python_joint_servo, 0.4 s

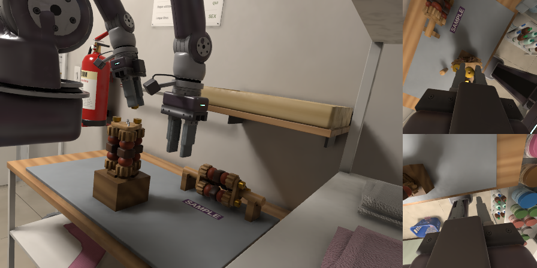R joints 9 6 37 117 1 20 -10, 332 -232 252, 0 0 -100, 0 -100 0, 31. L joints -20 3 36 105 34 28 -82, 389 7 321, 11 -32 -94, -95 -30 -1, 23. Torso joints 865. Base. Camera -109 -621 405, 78 59 -19, 62 -77 14
right.servo_j([0.160, 0.096, 0.653, 2.046, 0.010, 0.342, -0.167])
right.gripper.move(0.031)
left.servo_j([-0.346, 0.047, 0.627, 1.832, 0.600, 0.488, -1.437])
left.gripper.move(0.023)
torso.move(0.865)
base.move(0.000, 0.000, 0.000)

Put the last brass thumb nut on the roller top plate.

right.servo_j([0.160, 0.096, 0.653, 2.047, 0.011, 0.341, -0.169])
left.servo_j([-0.413, 0.018, 0.664, 1.865, 0.649, 0.449, -1.463])
left.gripper.move(0.020)
